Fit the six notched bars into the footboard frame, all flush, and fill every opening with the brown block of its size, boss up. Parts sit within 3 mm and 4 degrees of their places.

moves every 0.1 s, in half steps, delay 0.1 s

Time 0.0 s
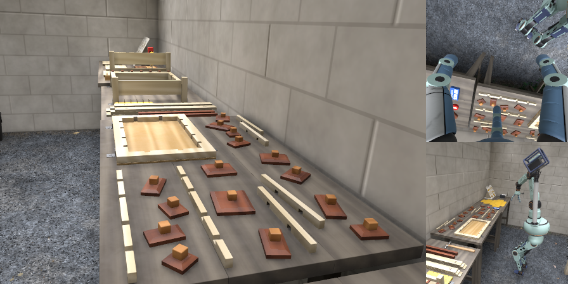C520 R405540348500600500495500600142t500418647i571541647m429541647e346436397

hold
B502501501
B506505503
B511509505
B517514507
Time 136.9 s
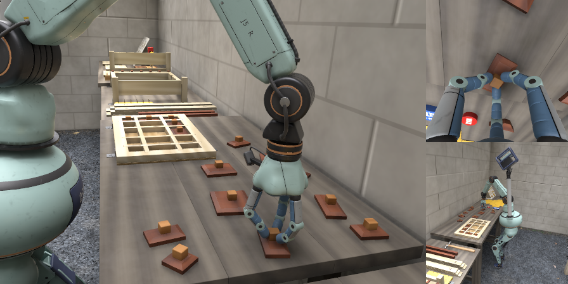C520 R535596388500600500600500507017t500484644i515507644m485507644e481466406

R500492500t500514492i475489483
R500480500
R500462500i475490483m525489483
R500448500
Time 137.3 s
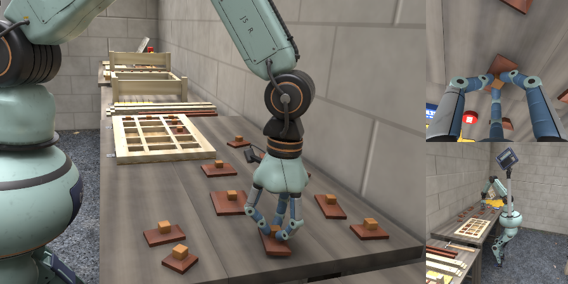C520 R535593388500600500600500507015t500486643i515506644m485507644e480465406

R498444500
R498450500
R500470500
R502488500
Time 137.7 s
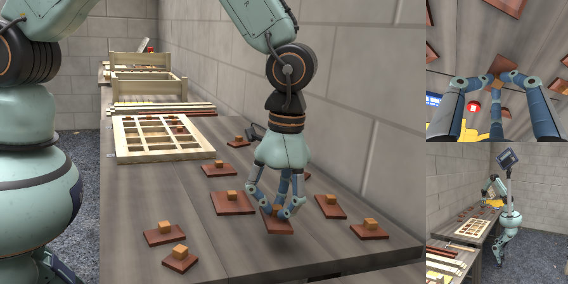C520 R534582388500600500600500506015t500486643i515506644m485507644e475459407

hold
Ri474491483m526490483
R497502505500502500500
R485500527498508500500
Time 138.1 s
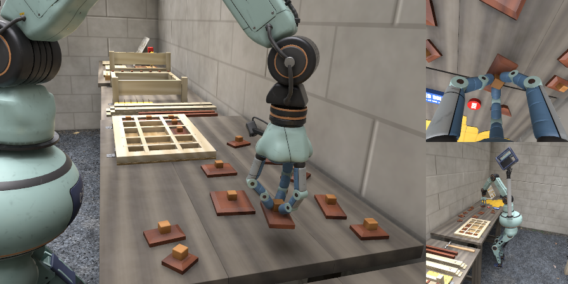C520 R535581388500600500600500506015t500486643i515506644m485507644e474458408

R470500553498516500500
R455500574496524499500
R450500585496530499500
R446500590498532500500
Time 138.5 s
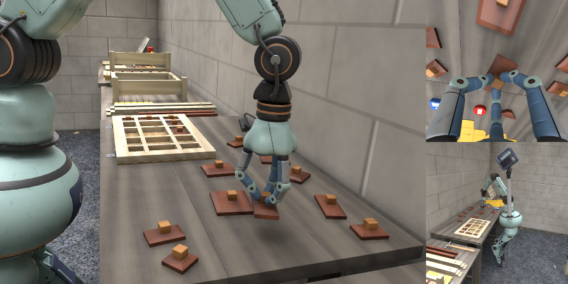C520 R528581398500600498600500495015t500486643i515506644m485507644e471454413

R447500592498532500500t500513493i473492483m527491483
R447500592496530501500
R447500592496532501500
R447500592498532498500
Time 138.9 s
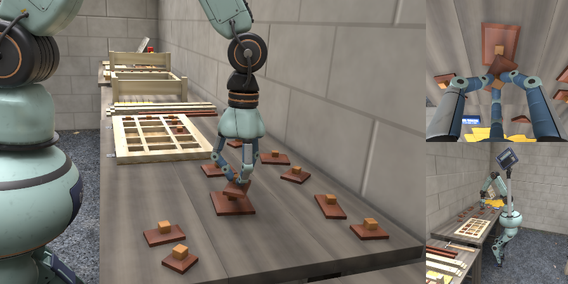C520 R518581415500600496597499475015t500486643i515506644m485507644e464448423

R446500590498532498500
R447500592498532498500
R447500592498532500500
R447500592498532498500t500512494i472491482m527491482
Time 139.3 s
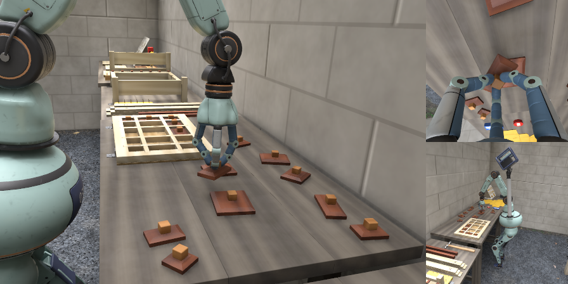C520 R506581435500600493588497453015t500486643i515506644m485507644e458445432

R447500592498532498500
R447500592498532498500
R447500592498532498500
R447500592498532498500
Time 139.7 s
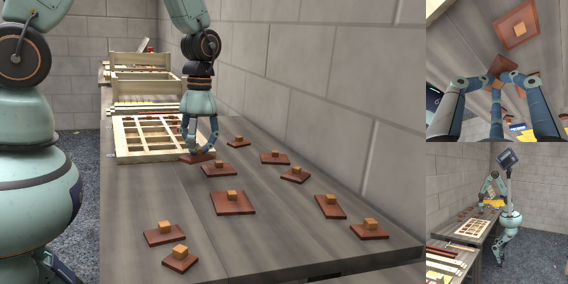C520 R492581457499599490573494432015t500486643i514506644m485507644e454444441

R447500592498532498500
R447500592498532498500
R447500592497532496500
R448502590497530496500t500511494i471492481m528491481
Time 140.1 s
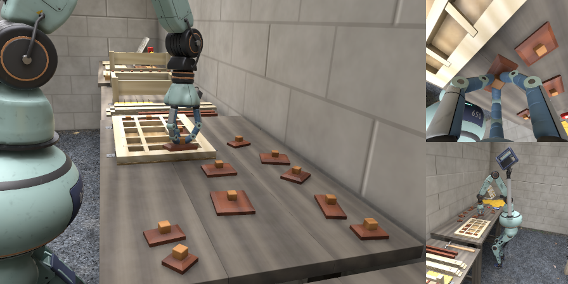C520 R480581477499599487555490417015t500486643i514506644m485507644e450445450

R451504585498528498500
R457510574498526498500
R466518556498522498500
R480524532500514498500
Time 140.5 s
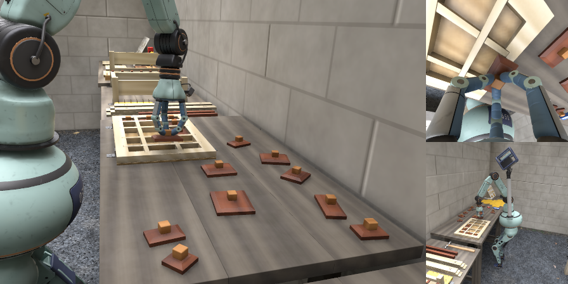C520 R470581493498599485538486409015t500486643i514507644m485507644e446448461

R493526514
R498518502500502500500
hold
R500502500t500510495i471492480m529491481
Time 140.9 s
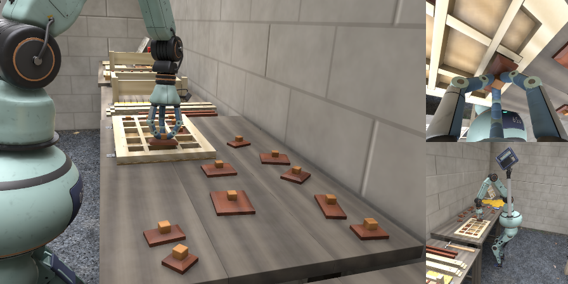C520 R466587499498599484530485406015t500486643i514507644m485507644e447452466

hold
hold
hold
R498500500502500502500
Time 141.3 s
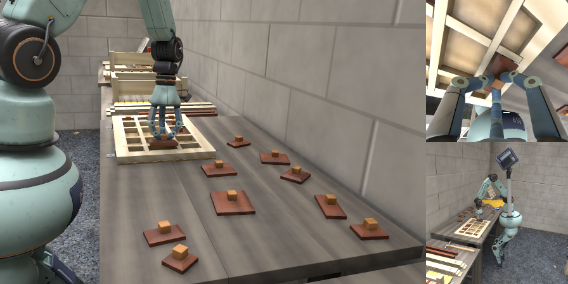C520 R466587499498599484530485406015t500486643i514507644m485507644e447452466

R494504499t500509495
R496508499502500500500
R498512500i470492480
R503510506
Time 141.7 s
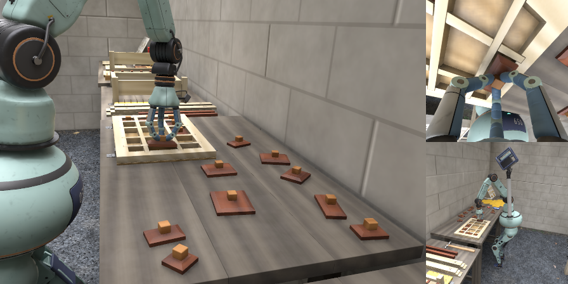C520 R466588499498599485530486405015t500486643i514506644m485507644e447452466

R506506509
R503508506506500499500m529492481
R500512498514500497500m529492482
R499516494517500495500t500508496i471493482m529492482
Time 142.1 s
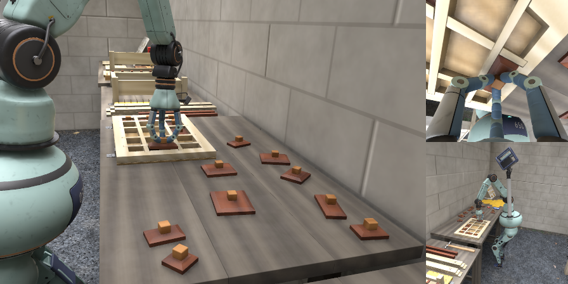C520 R466590500498599488530489405015t500486643i514507644m485508644e448453467

R497516494517500495500i471493481m528493482
R497516496512500498500m529492481
R499514496m530492480
R500510498
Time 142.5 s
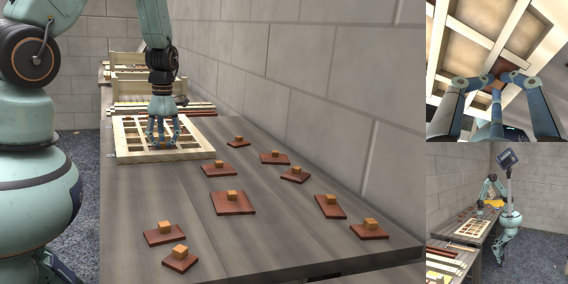C520 R466594499501600498529498404015t500486643i514507644m485508644e449452465

Rm529492481
Rm528493482
Rt500507496m529492481
hold
Rt500507497
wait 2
Rt500504498i485495492m515495492
Rt500500499i499500500m501500500
Rt500498500i501501500m499501500
Rt500499500
R500494500t500499500i500501500m500501500
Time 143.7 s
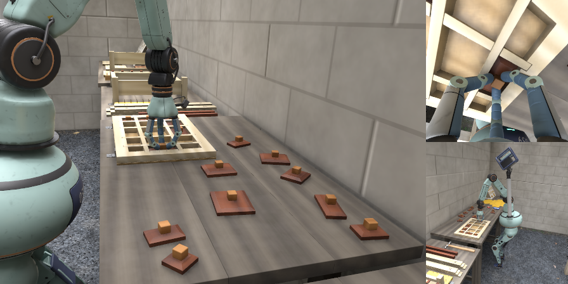C520 R466594499501600498529498404019t500484644i516507645m483508644e449453466

R500480500t500498500i501501500m499501500
R504466497i501501500m499501500
R511458492
R533462479t500498501i502502500m499501500
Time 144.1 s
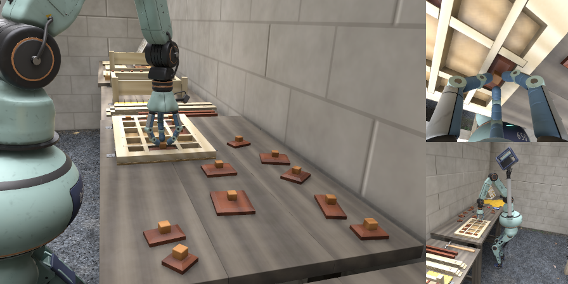C520 R466589499501600498529498404022t500483644i518508645m482509644e448451463

R562478461t500495502i503503501m498502501
R583492447500498500500t500494502m497502501
R593498443502498500500t500495502i503502502m497502502
R594500441t500497501i502502501m498502501
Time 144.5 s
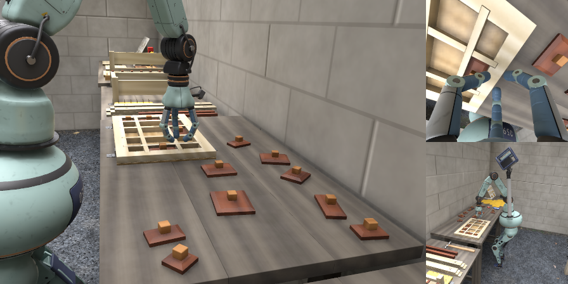C520 R481585490501600499530499405030t500477645i520511645m480511645e450448456

R594500441500500500500t500498501
R587500444
R578502450500498500500
R561502459
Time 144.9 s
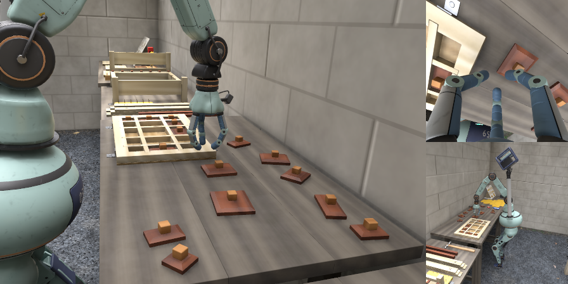C520 R500585478500600500530500405034t500475647i522513646m478512646e459450450

R545502471
R527502482
R511502494
hold
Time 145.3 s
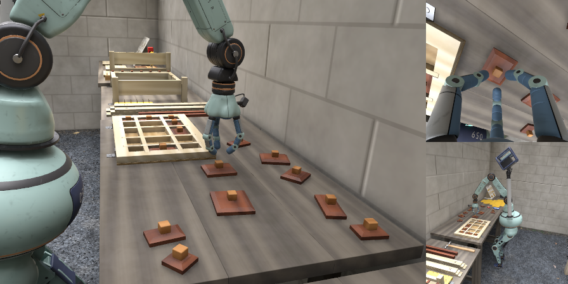C520 R509585473500600500531500405034t500475647i522513646m478513646e464453447

hold
hold
hold
R498520500
R496540503502500500500
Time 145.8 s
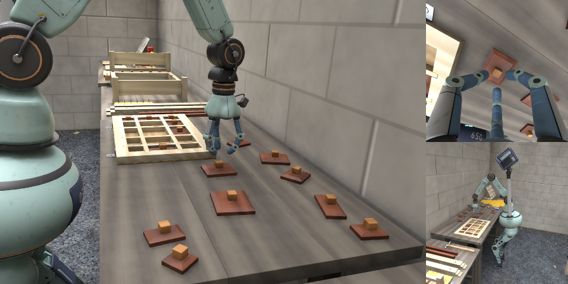C520 R509586473500600500531500405034t500475647i522513646m478513646e464453447

R496544503
R500534500t500501500
R500522500t500505498i494497498m506497498
R500514500t500503500i498499500m502499500
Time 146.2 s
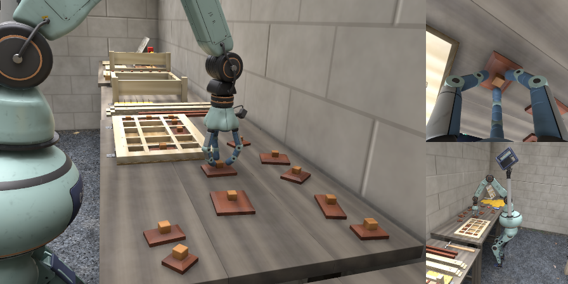C520 R509594473500600500531500405034t500475647i522513646m478512646e468457449

R500506500t500506498i493496497m507496497
R500502500t500498501i502501501m498501501
Rt500504498i494497498m506497498
Rt500511495i486492493m514492493
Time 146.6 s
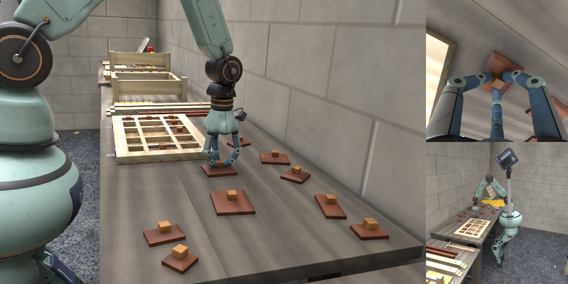C520 R509596473500600501531500405026t500479646i518510645m482510645e469459449

Rt500519490i476486485m524486485
Rt500517490i475487483m525487483
R500498500t500515492
R500492500m524489484
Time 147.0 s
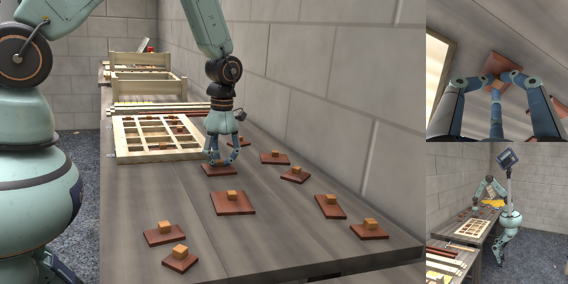C520 R509596473500600501531500405015t500486642i515507644m485507644e469459449

R500480500
R500462500
R500448498i475489484
R500442498
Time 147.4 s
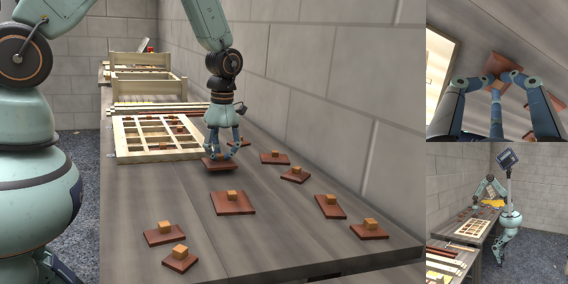C520 R509590473500600501531500405015t500487642i515507644m485507644e467456448

R500448500
R500470502
hold
R500500500
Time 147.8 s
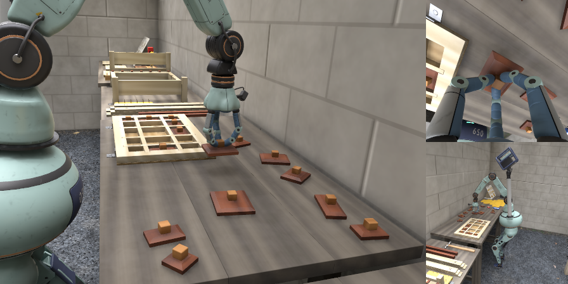C520 R509581473500600501531501405014t500487642i515507644m485507644e461450445

Rt500513493i475490484m525490484
R496500503
R478500521498500500500
R454500544496500501500
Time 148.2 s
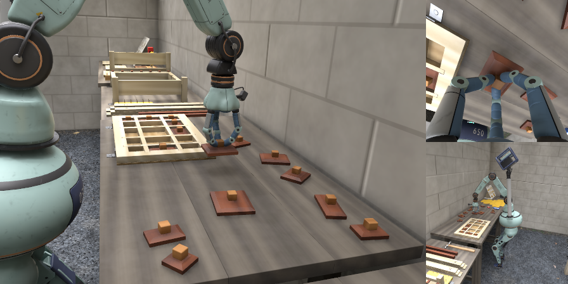C520 R508581474500600500531500405014t500487642i515507644m485507644e461450445

R435500562494500501500
R422500572492500502500
R417500577492500502500
R417500577494500503500
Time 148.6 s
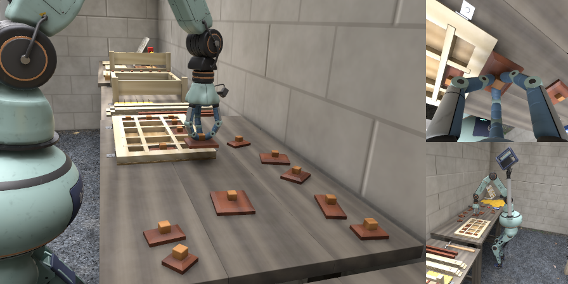C520 R493581487500600495531496405014t500487642i515507644m485507644e456449452

R417500577494500503500
R417500577494502503500i474491483m526490483
R419500577494500503500
R422502572494500503500
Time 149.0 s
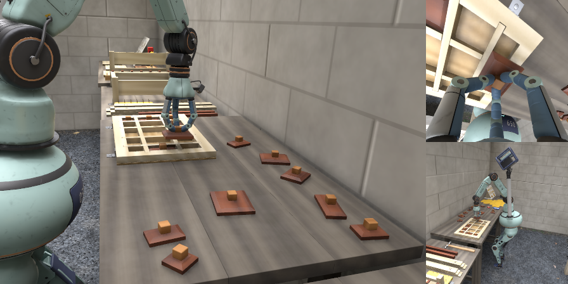C520 R477581501499600491531492405014t500487642i515507644m485507644e449450461

R433508562496500501500
R448516549496500501500
R469526530
R486530513
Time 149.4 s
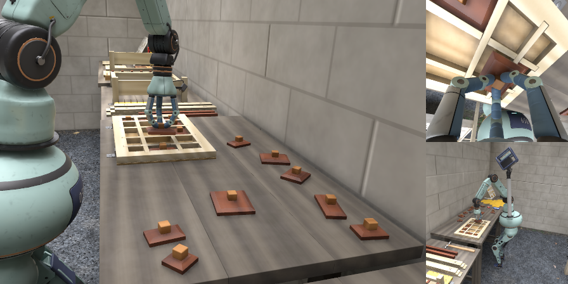C520 R462583515498599487531488406014t500487642i515507644m485507644e444453471

R497518505t500512494m527491483
R500506500
hold
hold
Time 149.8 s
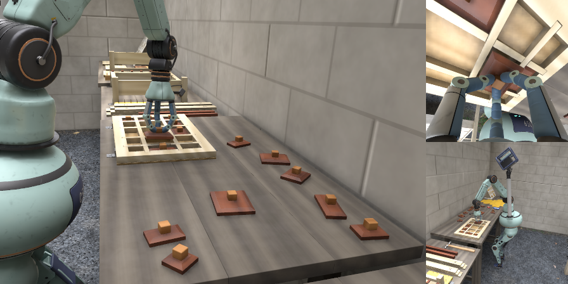C520 R460587516498599486531488406014t500487643i515507644m485507644e444456474

hold
R502508500500500502500
R502514502
R505512505
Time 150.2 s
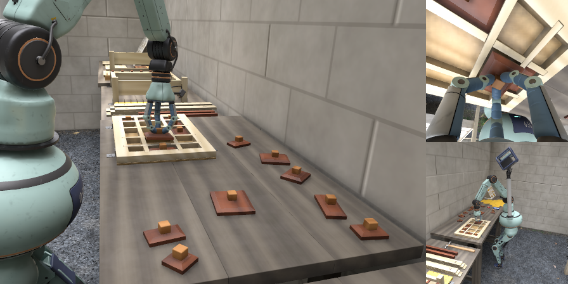C520 R460588516497599487531488406014t500487643i515507644m485507644e444456474

R506508509502500500500
R503508506506500499500t500511494i473491483
R500512500511500496500
R499516496513500493500
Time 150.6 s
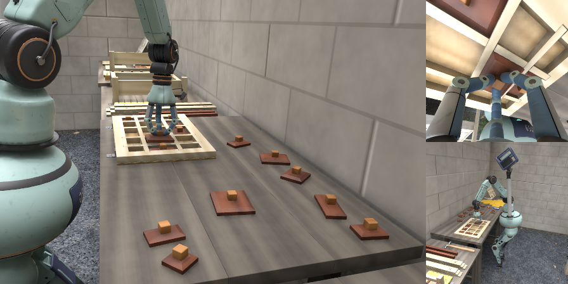C520 R461590517497599489531491405014t500488643i514508644m485508644e445458475

R499518496513500493500m528491481
R499518496509500496500i473490482
R499514496
R500508498
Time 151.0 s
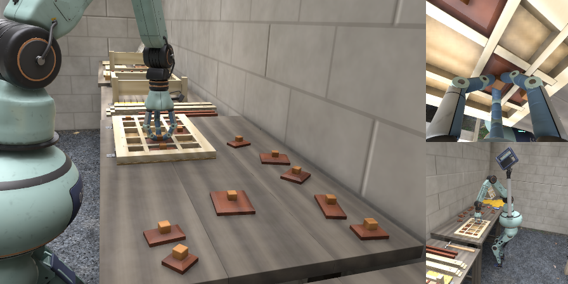C520 R460594516501600497530497405014t500488643i515508644m485508644e445457474

R500504500
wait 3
Rt500505497i485495492m515495492
Rt500499500i499500500m501500500
R500494500t500498500i502501500m498501500
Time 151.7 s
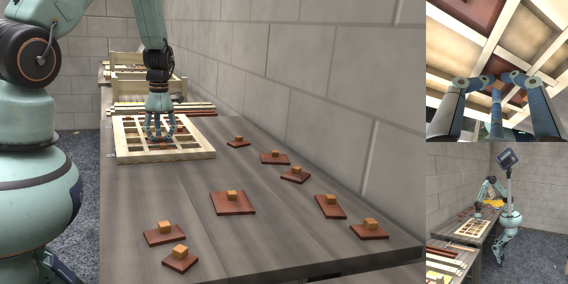C520 R460594516501600497531497405015t500487643i515508644m485508644e446457475

R500482500t500497500i502502500m497502500
R502466498
R507456493500496500500i501501500
R526460475500490500500t500496502i502501501m499501501
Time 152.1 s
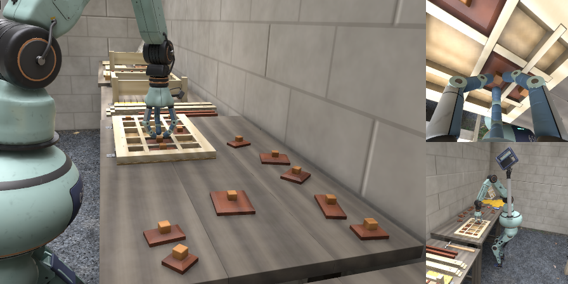C520 R461589516501600497531497405022t500484643i517510644m482509644e445455472

R552478451500482500500t500494503i503502502m498502502
R570492433500478502500t500493503i503502502m497502502
R577498426498474502500t500495502i503502501m498502501
R579498425498474500500t500496501
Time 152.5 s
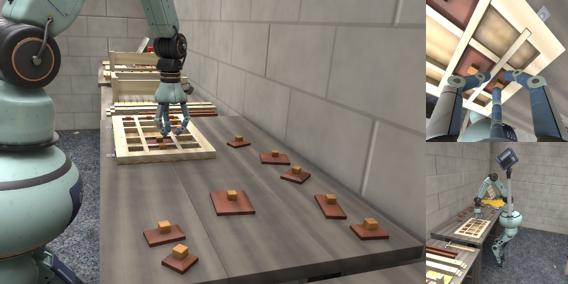C520 R470585507501600498542498409029t500479645i520511646m480511646e447451464

R579500423500474498500
R579500423500472500500
R577500426498472500500
R579500425498474500500
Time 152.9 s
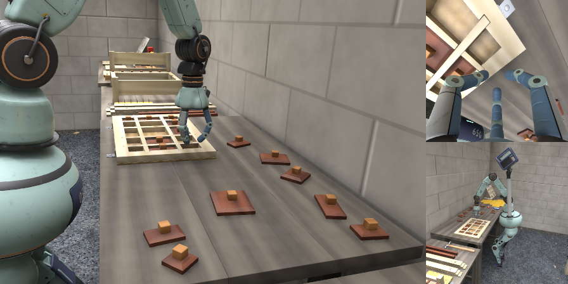C520 R490585489500600498561498421034t500475646i522512646m479512646e455450456

R579500425500474500500
R579500425500472498500
R579500423500472498500
R577500426498474500500
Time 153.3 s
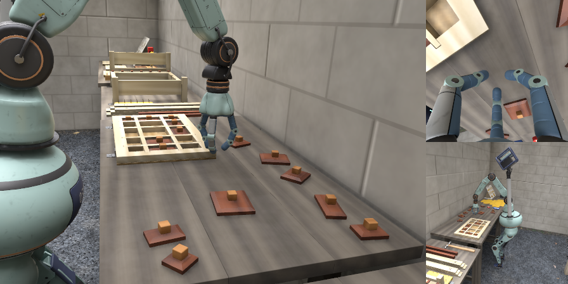C520 R506585475501600498574499433034t500475646i522512646m479512646e462452448

R577500426498474500500
R577500426500474500500
R579500425500472500500
R579500423500472500500
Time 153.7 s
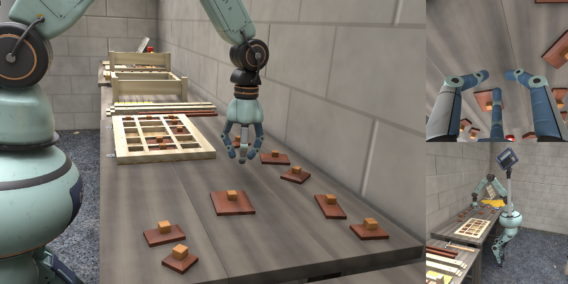C520 R525585457500600499587499451034t500475646i522512646m479512646e470456440

R579500425500474498500
R579500425500474498500
R579500425500474500500
R579500423498474500500
